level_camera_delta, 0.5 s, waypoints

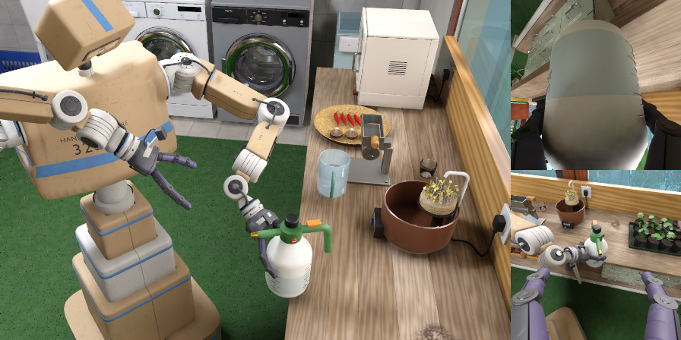R -159 698 867, 77 64 1, 2 0 -100, 126, tips 0 -74 146, 0 74 147. L 83 961 873, 60 57 -56, 69 -1 73, 109, tips 0 61 147, 0 -65 147. Camera 1081, 0 61 80, 100 1 0

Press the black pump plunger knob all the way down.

R500500500500500500500t500500500i500500500 L623498501500500500485t500461498i500560494
